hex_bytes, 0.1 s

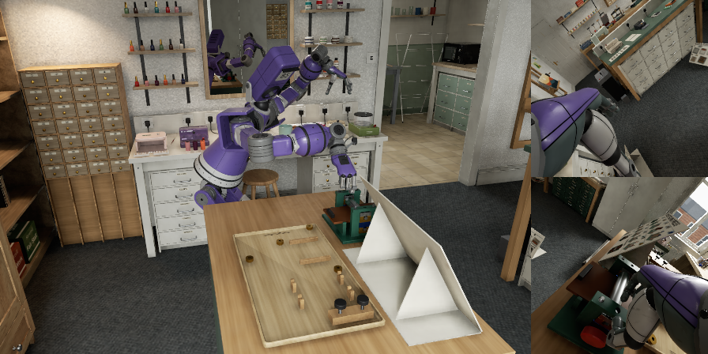R 287 604 1332, 1 100 0, 21 -1 -98, 16, tips 18 25 106, 17 69 108, 7 43 70, -10 41 61. L 372 375 2083, 0 100 0, -100 0 -4, 96, tips 15 12 123, 21 -106 124, 4 -106 125, -13 -107 122. Base. Camera 1580, -1 37 93, 100 2 0

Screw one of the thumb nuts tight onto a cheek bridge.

803802792800800800D3B8008008008008008008008008008007FE80F800800800800800800000800800800800800800800800800800800800800800800
